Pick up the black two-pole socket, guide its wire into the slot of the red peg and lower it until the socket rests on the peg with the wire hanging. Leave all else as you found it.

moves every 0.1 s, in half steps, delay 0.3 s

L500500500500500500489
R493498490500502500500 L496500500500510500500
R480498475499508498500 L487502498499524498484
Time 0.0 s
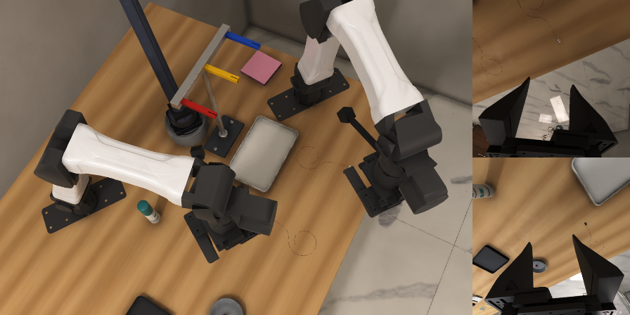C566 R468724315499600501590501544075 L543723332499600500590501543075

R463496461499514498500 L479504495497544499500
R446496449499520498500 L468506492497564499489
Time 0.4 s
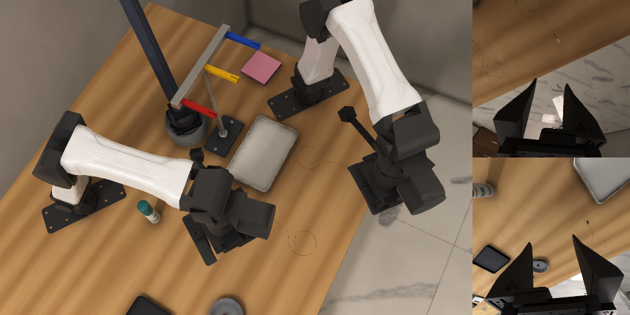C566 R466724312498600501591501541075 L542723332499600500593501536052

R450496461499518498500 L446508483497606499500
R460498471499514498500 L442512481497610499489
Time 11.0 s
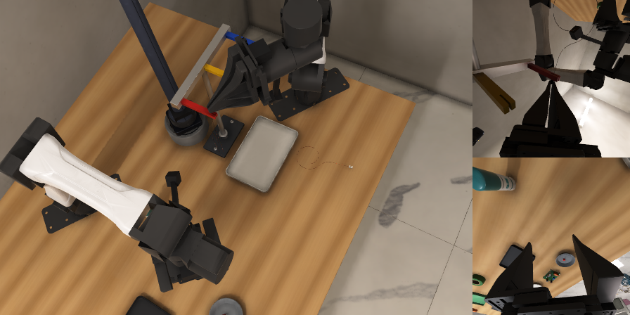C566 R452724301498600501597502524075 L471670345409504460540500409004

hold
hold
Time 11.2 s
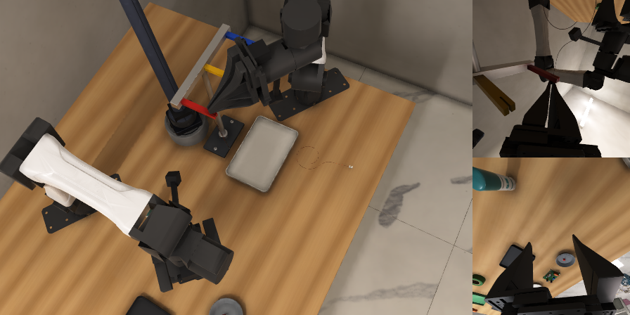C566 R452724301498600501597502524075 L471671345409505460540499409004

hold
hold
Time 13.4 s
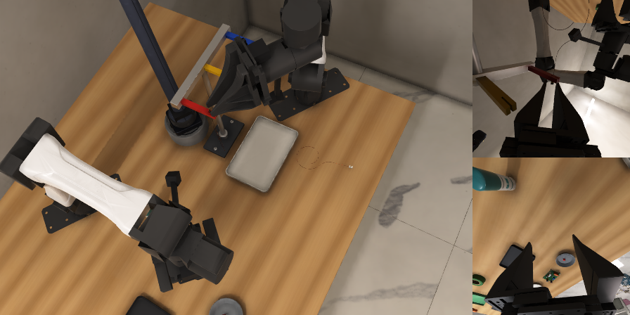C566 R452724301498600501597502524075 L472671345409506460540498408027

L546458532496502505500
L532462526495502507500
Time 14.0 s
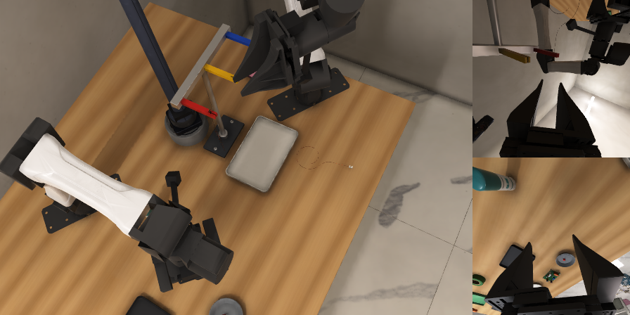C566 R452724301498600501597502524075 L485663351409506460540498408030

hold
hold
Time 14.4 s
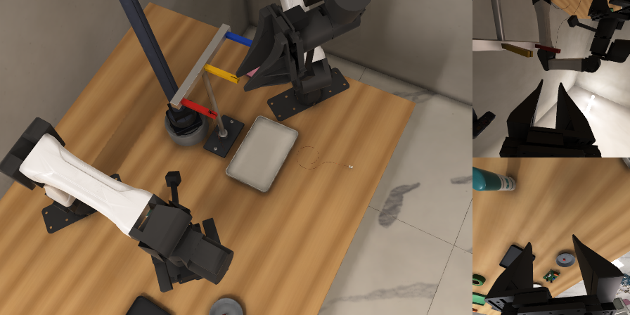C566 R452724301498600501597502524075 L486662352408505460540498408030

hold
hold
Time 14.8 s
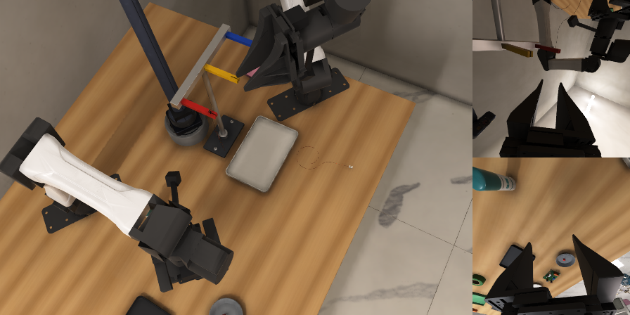C566 R452724301498600501597502524075 L486662352408505460540498408030

hold
hold
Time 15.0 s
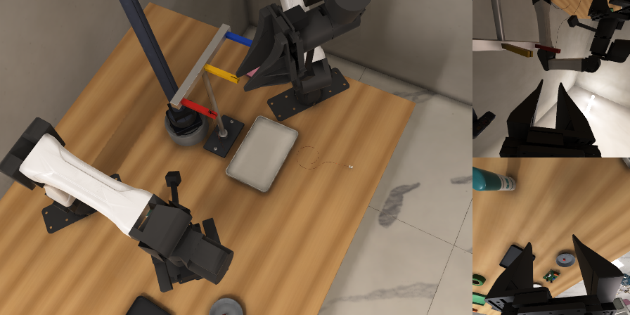C566 R452724301498600501597502524075 L486662352408505460540498408030

done
